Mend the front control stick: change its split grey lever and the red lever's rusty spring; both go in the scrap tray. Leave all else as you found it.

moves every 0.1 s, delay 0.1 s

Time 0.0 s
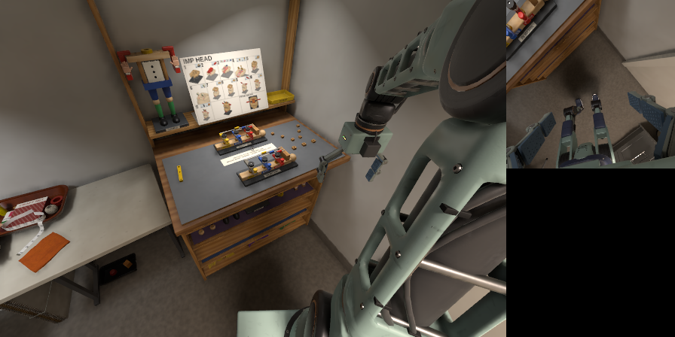C542 R566606354501600501600499502138e537503277

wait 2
R500501500e501495502
Re502490504
Re502487506
Re502486507
Re503485507
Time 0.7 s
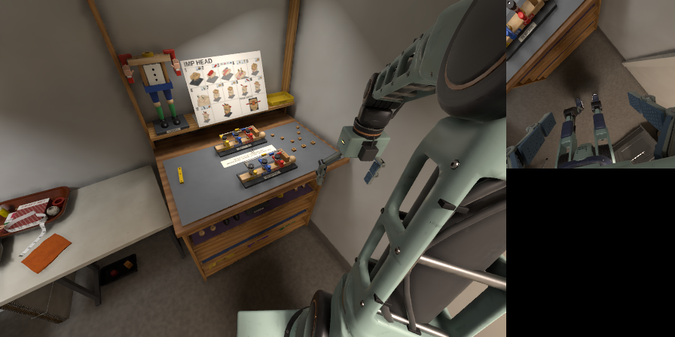C542 R566611354501600501600499502138e537502279

R500500500e503485507
Re502487506
R500500500e502490504
R500499500e501494502
hold
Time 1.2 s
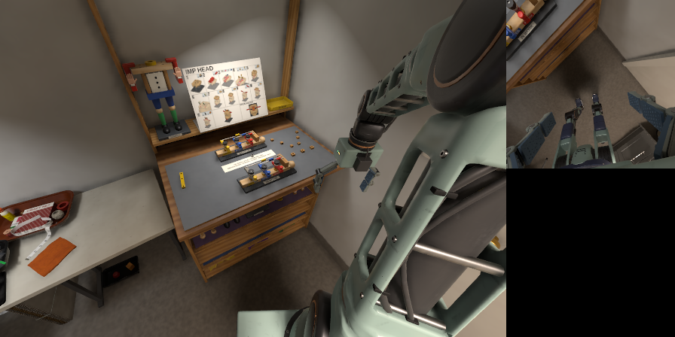C542 R566618354500600500600500502138e539504282

hold
hold
B502498501
B506495505
B512491509
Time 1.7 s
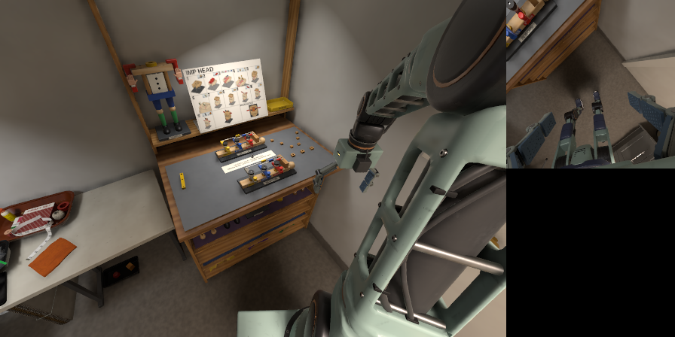C542 R566618354501600501600499502138e539504282

B518487513
B523482516
B527479519
B531476523
B535473526
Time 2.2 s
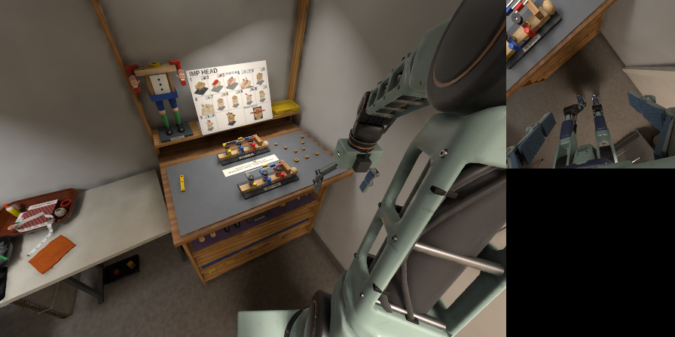C542 R566618354501600501600499502138e539504282

B539470528
B542469530
B544467532
B545466533
B547464534
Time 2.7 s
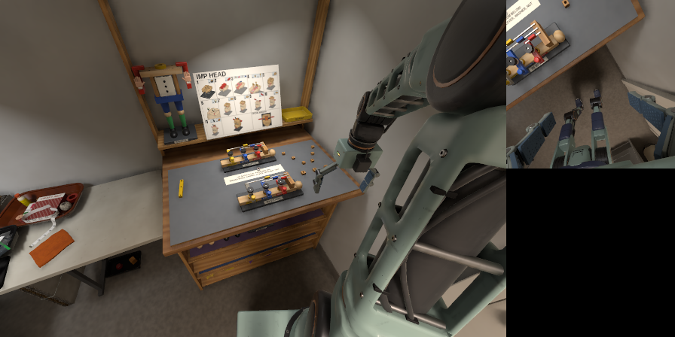C542 R566618354501600501600499502138e539504282

B548464535
B549464535
B548464535
B546465533
B544467532
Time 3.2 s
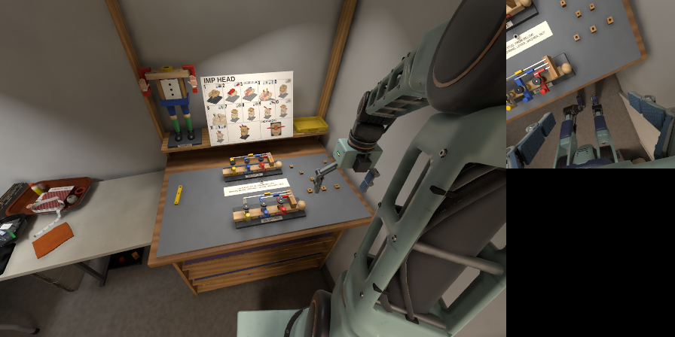C542 R566618354501600501600499502138e539504282

B542469530
B539471528
B536473526
B532476523
B527479520
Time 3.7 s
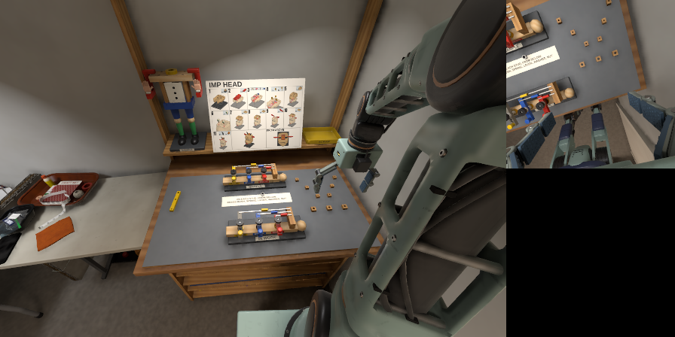C542 R566618354501600500600499502138e538504282

B522482516
B517486513
B512491509
B507495505
hold
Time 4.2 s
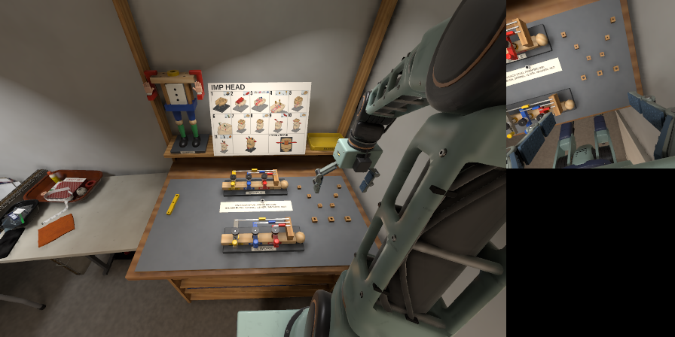C542 R566618354500600500600499502138e539504282

hold
hold
hold
hold
R494495498
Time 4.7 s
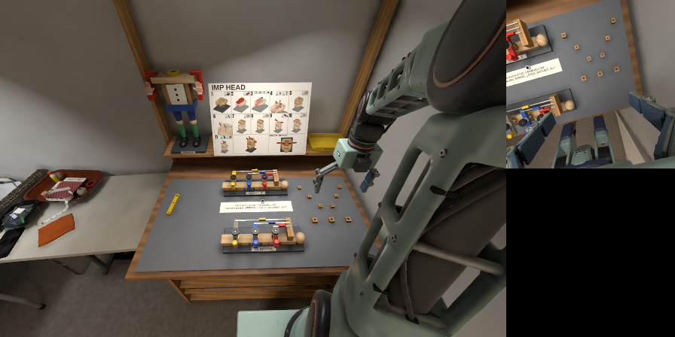C542 R566618354501600501600499502138e539504282

R486491495
R472495491
R461502488500500500460
R455507486500500500460
R453511485499500500460
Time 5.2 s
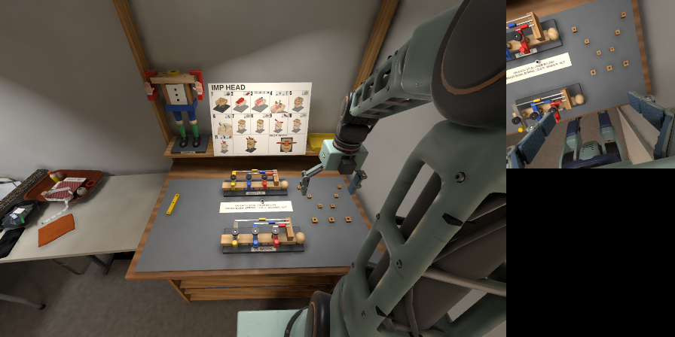C542 R549618348501600501600499502129e533502274

R454513486499500500460
R454514486500500501460
R453514485500500501460
R453515485500499501460
R454516486500499501460
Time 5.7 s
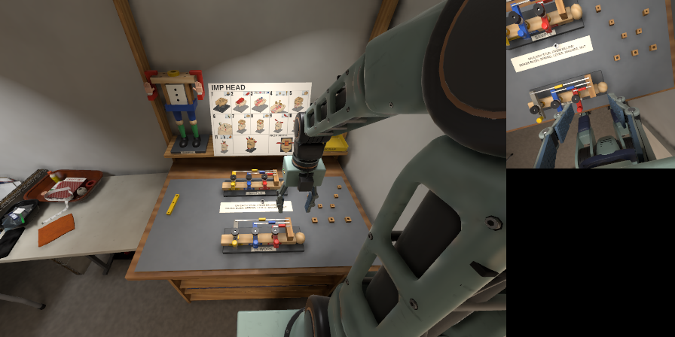C542 R524625341501600501600499502058e529501271

R455517486499500501469
R455517486
R455518486
R455519485
R455520487
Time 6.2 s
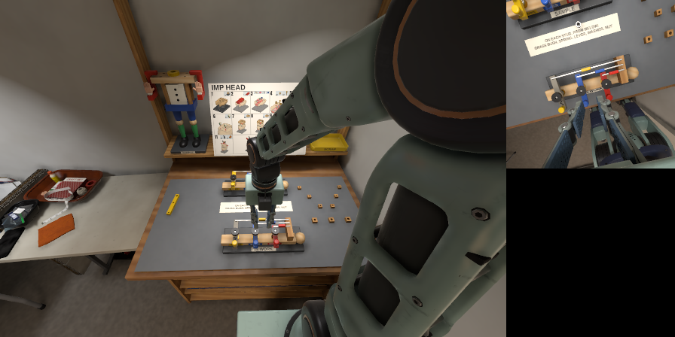C542 R498635333501600500600499503028e525502277

R459522488
R465523490
R476521493
R486517496
R495508499
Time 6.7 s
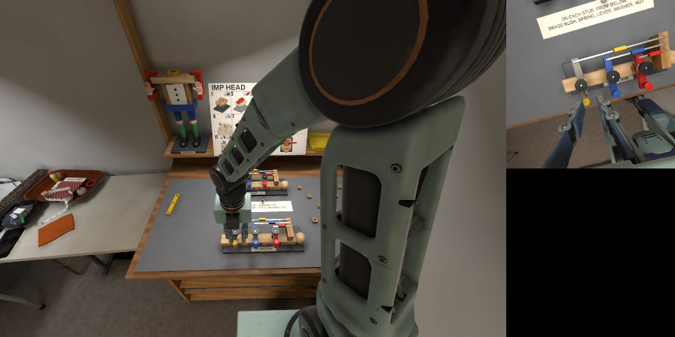C542 R482647328500600500600500502028e518506289

R499502499
R501500500501500500500
hold
hold
R497505501
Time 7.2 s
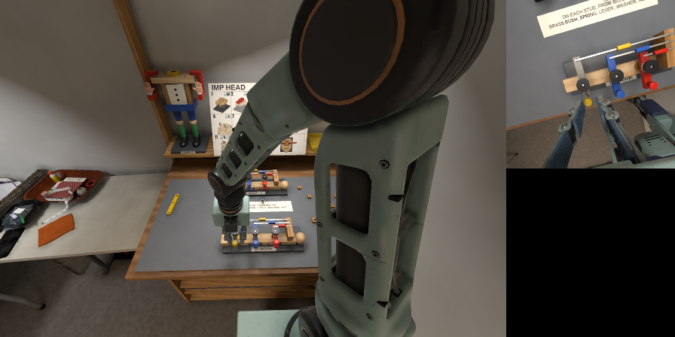C542 R482647328500600500600500503028e518507289

R495510501
R496511500
R499510500
hold
R500502500
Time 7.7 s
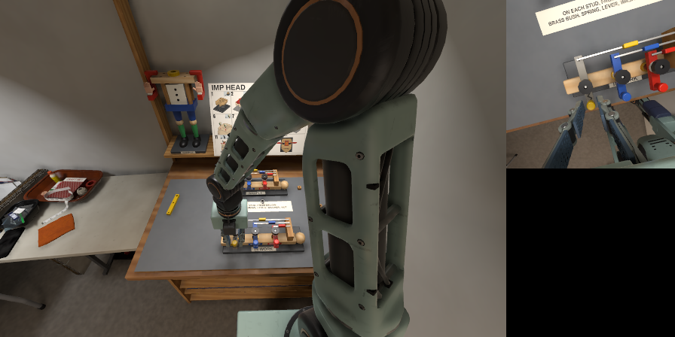C542 R480652328500600500600500503028e515509293

hold
R500500499500500500472
hold
R500500500
hold
hold
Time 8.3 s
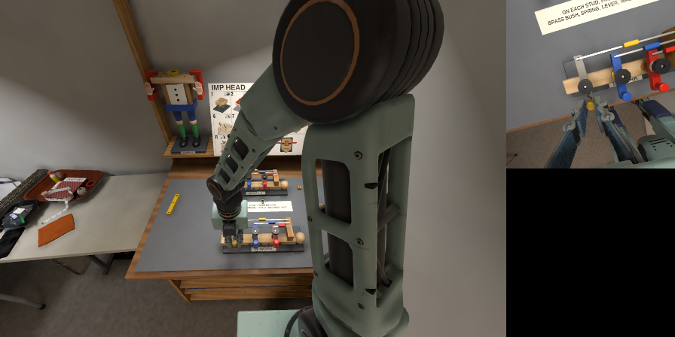C542 R480652328500600500600500503016e515509293

hold
R500495500
R500486500
R501478501
R503474501
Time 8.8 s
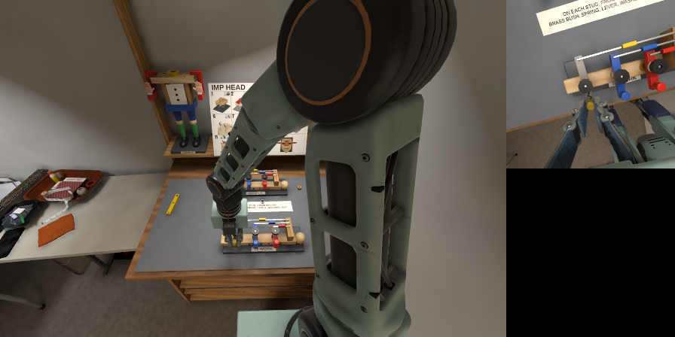C542 R480648328500600501600500503015e517507289

R512477505
R527484512
R540492517499500500500
R546498519
R548502521
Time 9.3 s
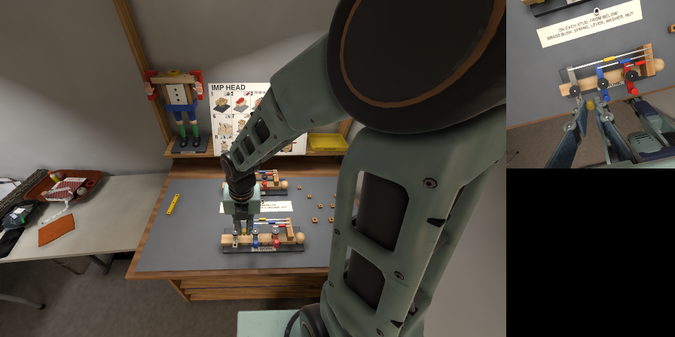C542 R494639334499600500600501503015e524504283

R549504522
R549505522
R549506521
R549507521
R548507521
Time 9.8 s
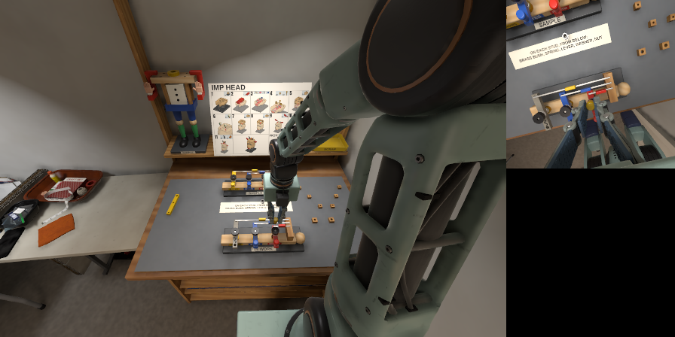C542 R521642345500600500600500503015e532506289

R549509521
R548511521
R547514521e525513521
R546516520e526515522
R543522518501500500500e524517524
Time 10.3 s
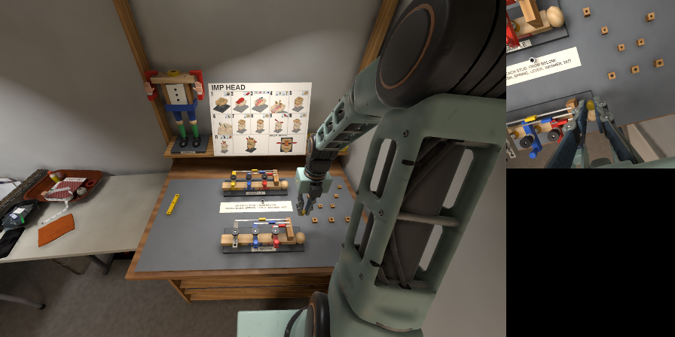C542 R548648357500600499600500503015e544512301

R535528516
R525530511
R512525506
R502516501
hold
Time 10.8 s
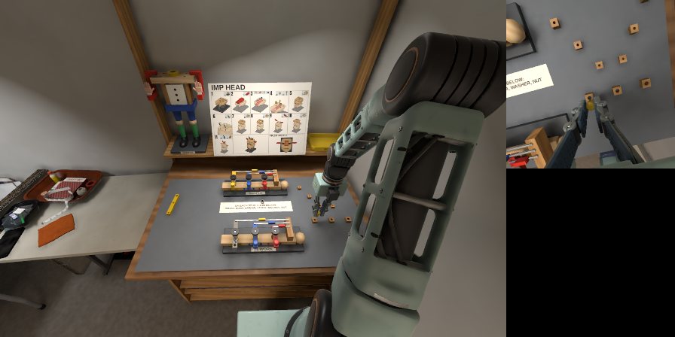C542 R561662363500600500600500503015e552521312

R499501500
hold
hold
R498503500
R497506499
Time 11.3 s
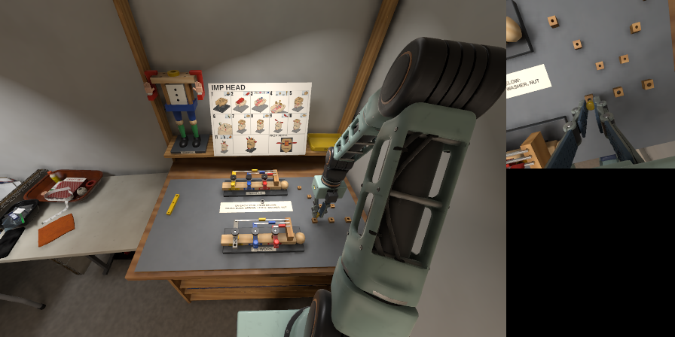C542 R561663363500600500600500503015e551521312

R498506499
R500504500
R500505500
R500507500
R500507500
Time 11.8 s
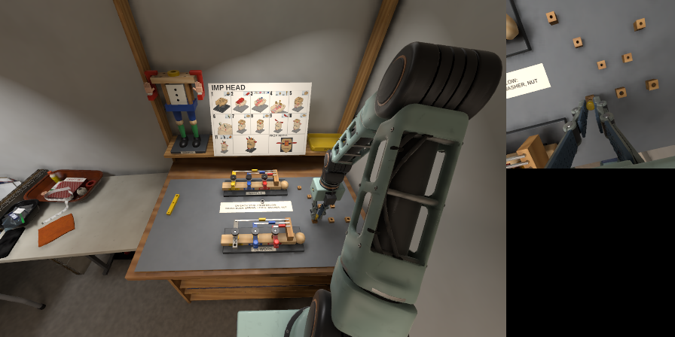C542 R561666362500600500600500503015e552523314

R500505500
R500503500
hold
hold
hold
R500500500500500500513
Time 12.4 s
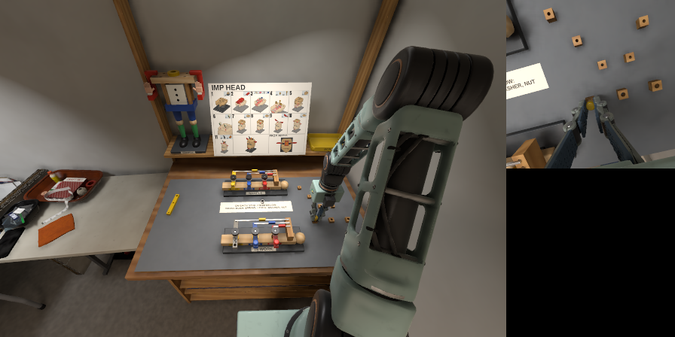C542 R561668362500600500600500503015e552524315

hold
hold
hold
hold
hold
R500496500
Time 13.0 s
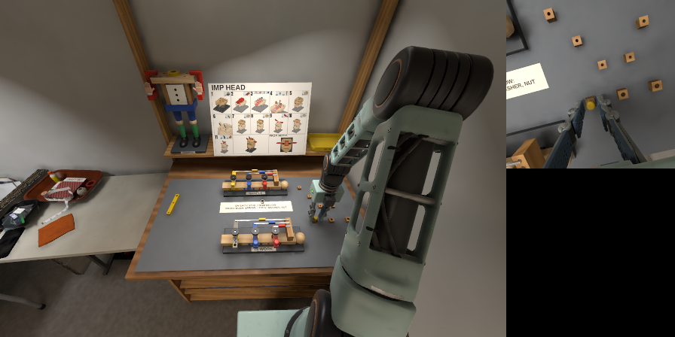C542 R561668362500600500600500503028e552524315

R500488500
R496478499500503500500
R490470498500508500500
R479469496500517500491
R467472493499527500500
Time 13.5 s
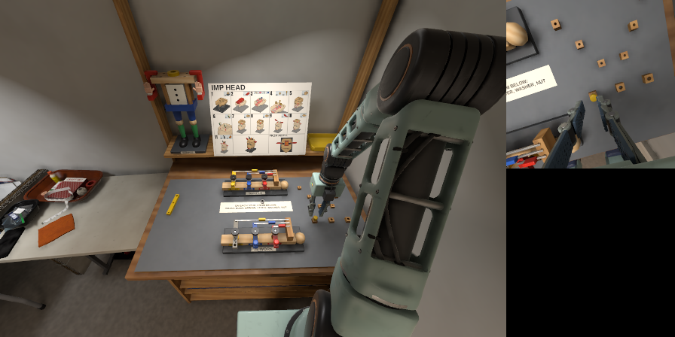C542 R556656361500600501599500489028e546517307

R458477492499533500500
R454483491500536500500
R453488491500538500500
R452490491499539500500
R452492491499539500500
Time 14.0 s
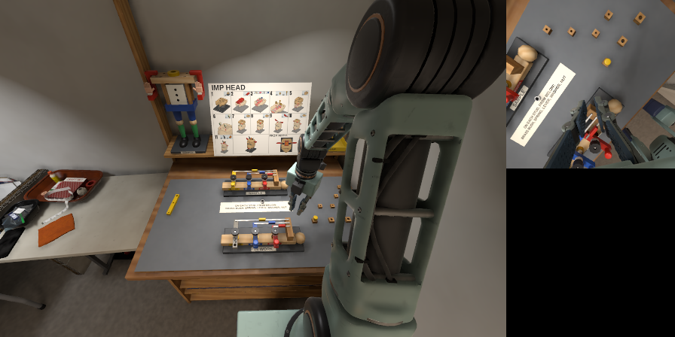C542 R531646357500600500571500429019e529510299

R452494491500540500500
R454496490500538500500
R457498491500535500500
R465502493500529500500
R478506496500519501500
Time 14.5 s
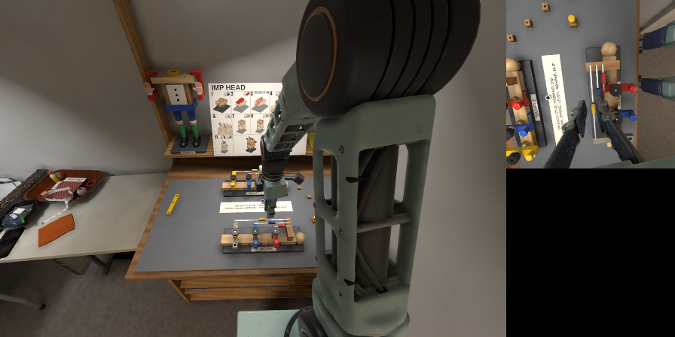C542 R508645352501600500512500401019e517509295

R489506498500510501500
R496503499
hold
hold
hold
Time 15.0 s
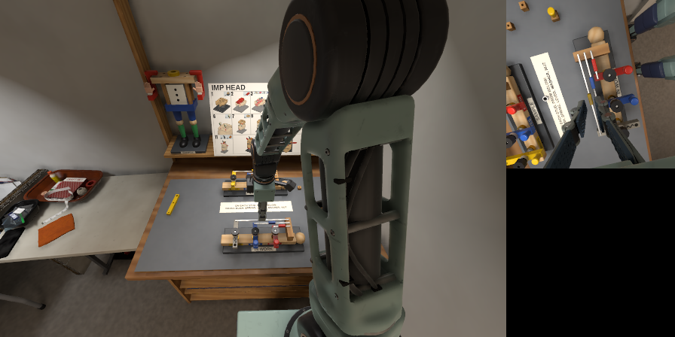C542 R504646351500600500503500400019e515509295

R501507500
R502513500
R502514500
R501510501
R500505500
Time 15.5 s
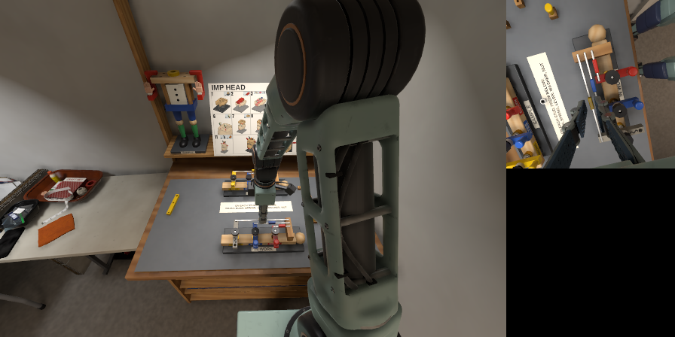C542 R505652351500600500503500400019e514511299

hold
hold
R500500500500500500481
hold
hold
hold
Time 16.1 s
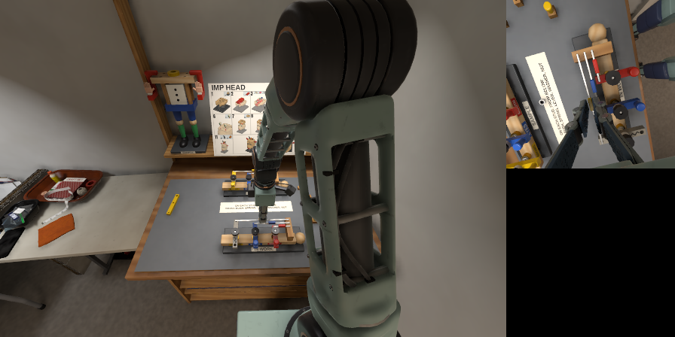C542 R505652351500600500503500400008e514512299

hold
hold
R500495500
R500486500
R502480501
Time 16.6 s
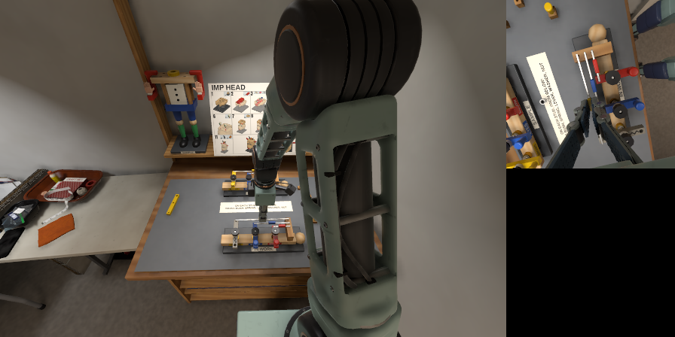C542 R505649351500600500503500400007e515510297

R506478504
R515482512
R527488522
R536496529
R541502532
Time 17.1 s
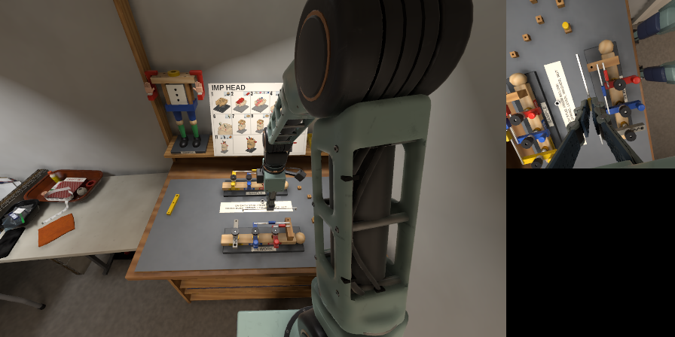C542 R516641360500600500503500400007e519510297

R543504534
R542506533
R542507533
R541508532
R541508533
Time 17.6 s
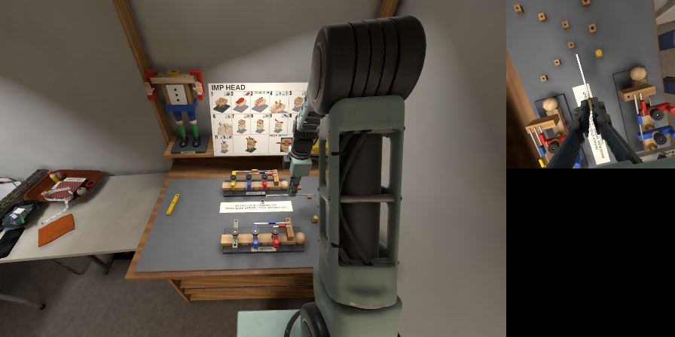C542 R539645378500600499503499400007e527518312

R541509533
R541510533
R541511533e524525524
R541512533
R541514532501501500500
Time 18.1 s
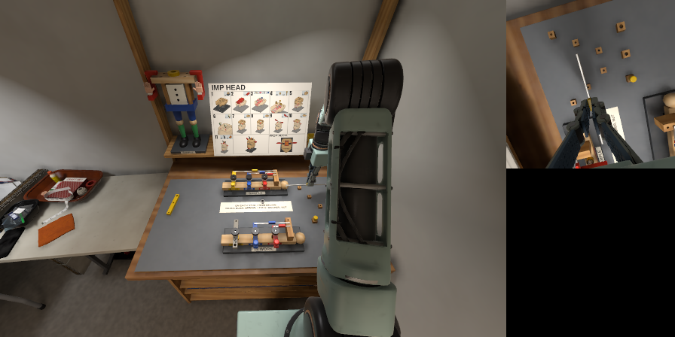C542 R562650396500600499503499400007e539532327

R537517530
R532521526
R523521518
R511520508
R502514502
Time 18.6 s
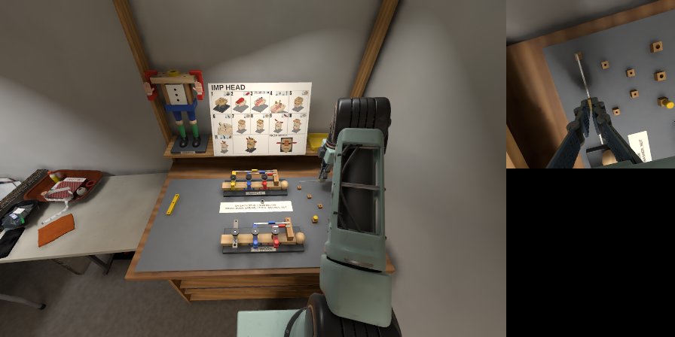C542 R577661408500600499502499400007e548549336

hold
hold
R500500500
hold
R500502499
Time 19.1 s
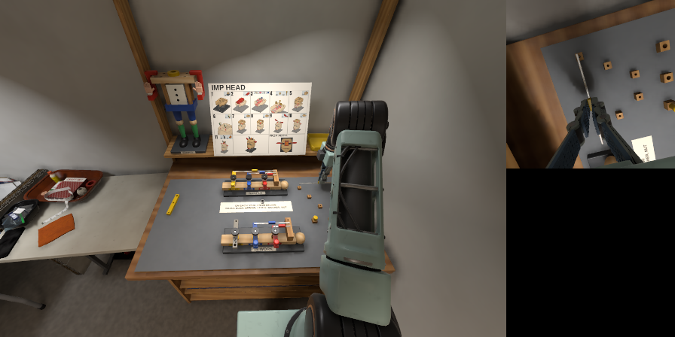C542 R577663408500600500502500400007e548549337

R501505499
R501506499
R501505500
R501504500
R500506500
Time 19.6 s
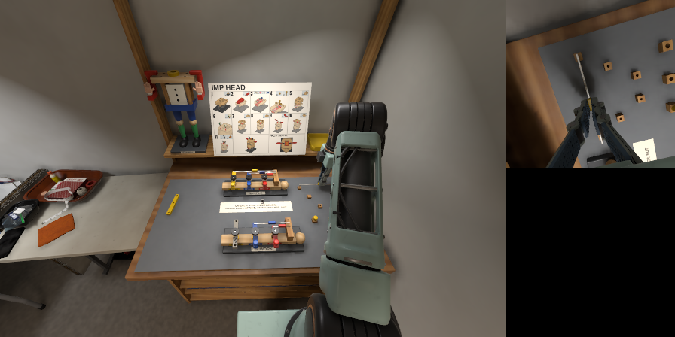C542 R577665407500600500502500400007e549551337

R500507500
R500507499
R500504500
hold
R500500500
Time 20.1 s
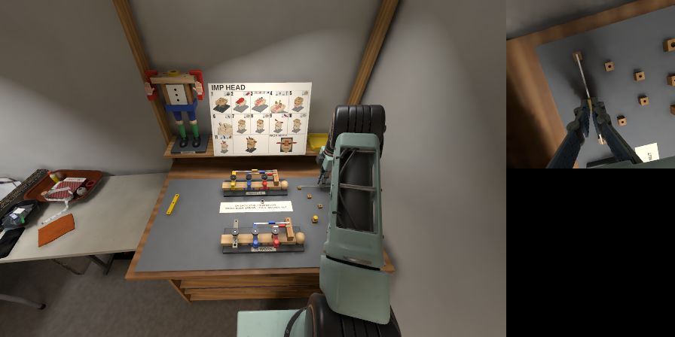C542 R577668407500600500502500400007e549552338

hold
hold
R500500500500500500512
hold
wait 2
R500495500
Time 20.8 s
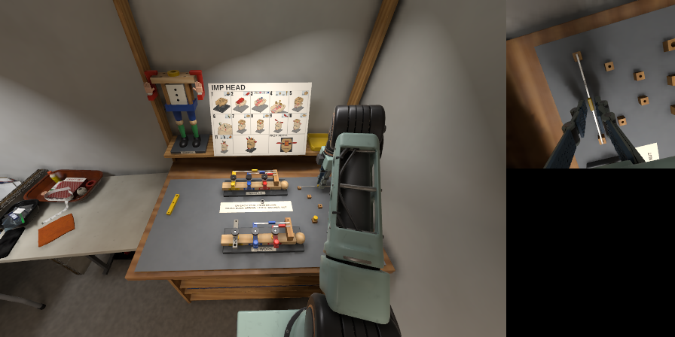C542 R577668407500600500502500400019e549552338

R500488500
R495482496
R487480490500502500500
R477480484500505500500
R467482477499507500500
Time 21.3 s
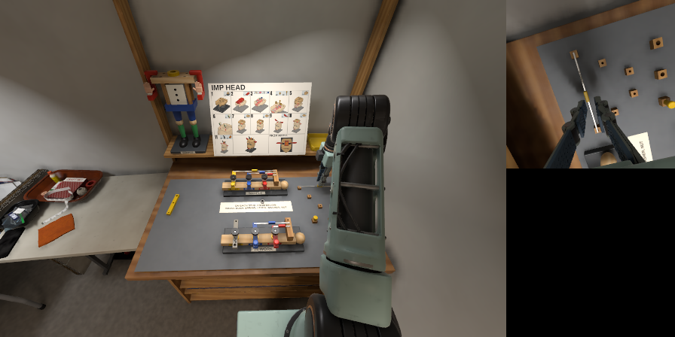C542 R572659403500600500498500400019e544543333

R462485472499508500518
R459487470500508500500
R459488470500508500500
R460489471499508500500
R459491470499509500500
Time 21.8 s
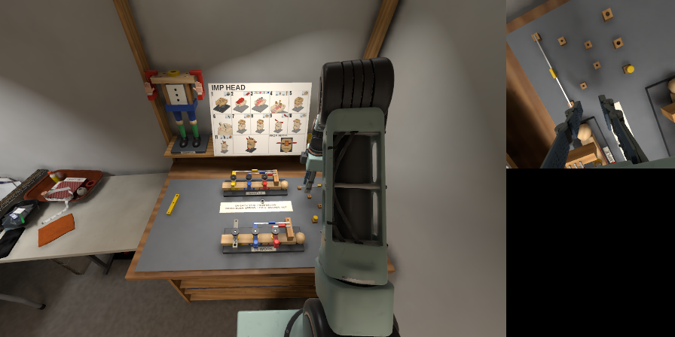C542 R550652388500600501483501401037e531526322

R459492470499509500500
R458492470499508500500
R460492470499508500500
R459492470499509501500
R459492470499508501500
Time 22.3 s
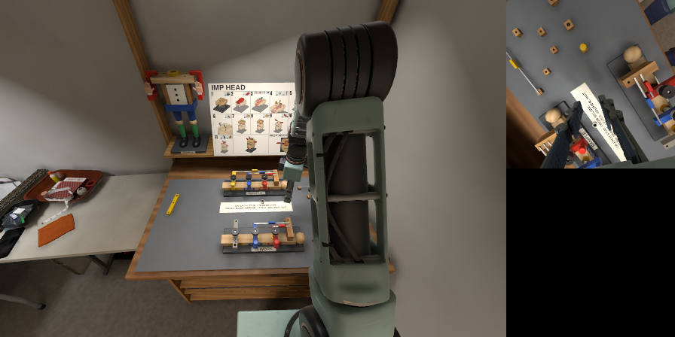C542 R527647371500600501467501406037e519516308

R459493470499508500500
R458494470499508500500
R458495470499508500500
R460495470499509500500
R459496470500509500500
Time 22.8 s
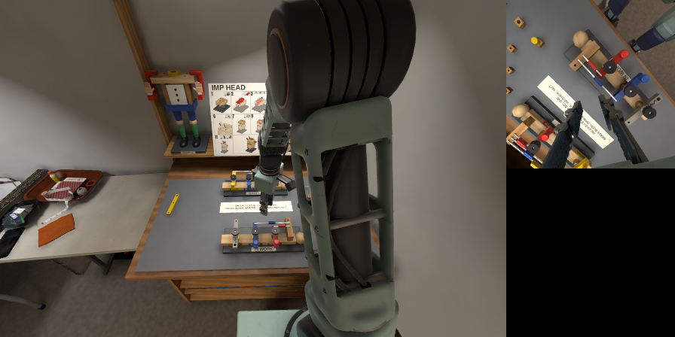C542 R505644355501600500453500412037e511510294

R458497470500508500500
R460499471499508501500
R463502473499508501500
R470506478499507500500
R479509485500504500500
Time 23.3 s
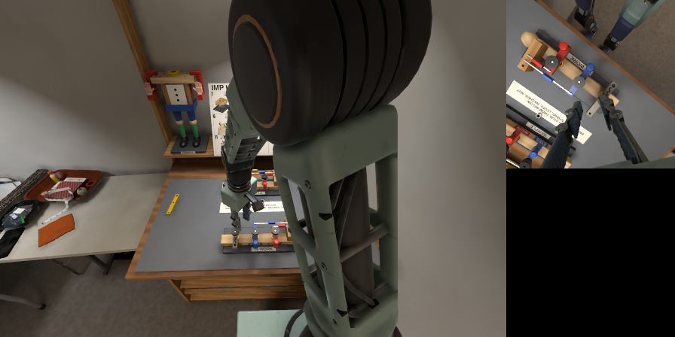C542 R484644340501600500440501420037e505508286

R490508493
R497504497499501501500
hold
hold
R500504501
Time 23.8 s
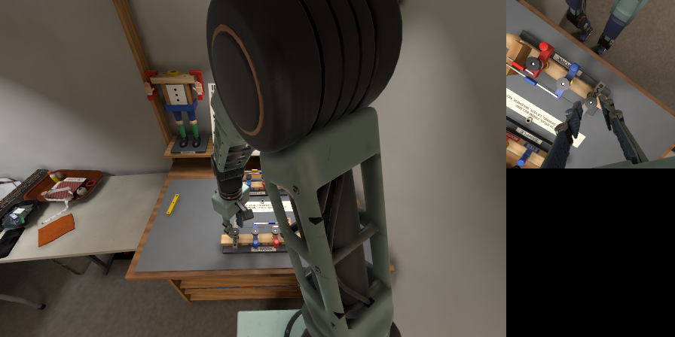C542 R481647338500600500438500421037e503509286

R499509501
R499510500
R500507500500500500463
R500504500
hold
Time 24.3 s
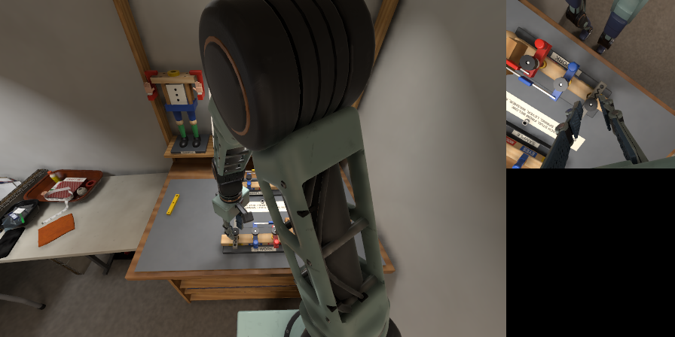C542 R481651338500600500438499421028e501511289

hold
hold
hold
R500500500500496500500
R500500500500475500500
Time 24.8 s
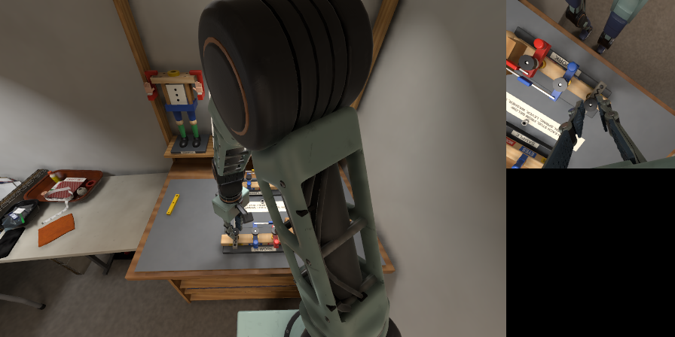C542 R481651338500600500440500420026e501511289

R501500500500452500500
R501500500500443500500
R501500500500441501500
R501500500500440501500
R501500500500441500500e515500509
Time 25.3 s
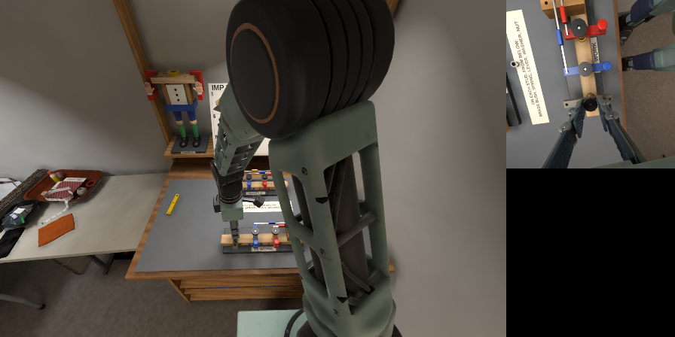C542 R481650338500600500537500407026e507510292

R501500501500441500500
R501500501499441501500
R501500501499441501500
R501500501500440500500
R501500501500441500500
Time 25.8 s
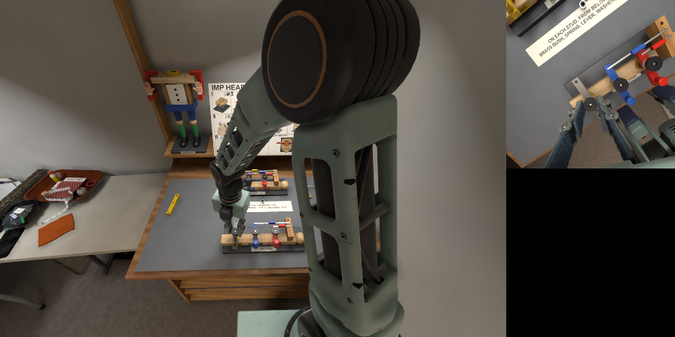C542 R481650338500600500600500492026e514510296

R501500501500441501500
R501500501500441501500
R501500501500441501500
R501500501499442500500
R501500501499440500500
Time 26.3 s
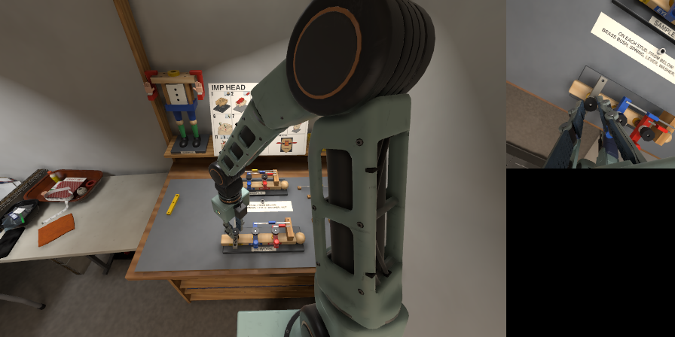C542 R480650338500600500551499586026e520511300

R501500501499441501500
R501500501499442501500
R501500501499442500500
R501500501499441500500
R502501501499442500500e521509515
